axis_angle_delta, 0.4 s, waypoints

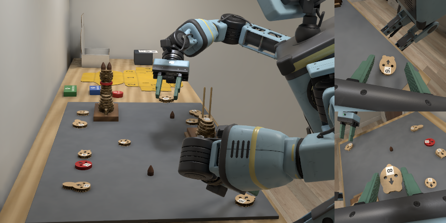R 528 56 178, -5 78 -62, 100 7 1, 44. L 279 363 62, -42 -71 -56, -86 51 0, 63. Base. Camera 272 1290 515, 19 -94 -30, -98 -21 4

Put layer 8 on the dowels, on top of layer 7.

right position: -10.7 -8.2 4.7; rotation: -0.04 0.03 1.00 14.4; gripper: 3.5
left position: 0.0 0.0 0.0; rotation: 0.81 -0.14 -0.56 0.1
base: 0.0 0.0 0.0
